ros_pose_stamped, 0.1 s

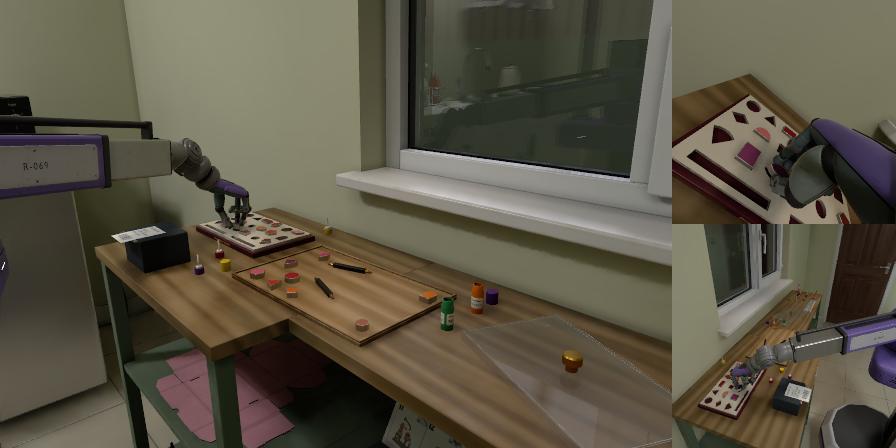R 612 517 42, 6 2 -100, 97 23 6, 12, tips 15 34 122, 24 60 122, 7 61 123, -9 30 75, -18 32 67. Base. Camera 307 -787 429, 40 87 -29, 90 -43 -3
pose: {position: {x: 0.6121, y: 0.5171, z: 0.0423}, orientation: {x: 0.619, y: 0.785, z: 0.026, w: 0.016}}
gripper: {position: 0.0118}
thumb: {thumb_x: 0.0148, thumb_y: 0.0337, thumb_z: 0.1224}
index: {index_x: 0.0239, index_y: 0.0597, index_z: 0.1223}
middle: {middle_x: 0.0067, middle_y: 0.0613, middle_z: 0.1230}
ring: {ring_x: -0.0085, ring_y: 0.0304, ring_z: 0.0749}
little: {little_x: -0.0179, little_y: 0.0316, little_z: 0.0672}
base: {forward: 0.0000, left: 0.0000, turn_left: 0.000}

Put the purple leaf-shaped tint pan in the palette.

pose: {position: {x: 0.6122, y: 0.5173, z: 0.0375}, orientation: {x: 0.622, y: 0.782, z: 0.029, w: 0.018}}
gripper: {position: 0.0131}
thumb: {thumb_x: 0.0148, thumb_y: 0.0330, thumb_z: 0.1222}
index: {index_x: 0.0239, index_y: 0.0607, index_z: 0.1223}
middle: {middle_x: 0.0067, middle_y: 0.0624, middle_z: 0.1230}
ring: {ring_x: -0.0086, ring_y: 0.0309, ring_z: 0.0754}
little: {little_x: -0.0172, little_y: 0.0318, little_z: 0.0674}
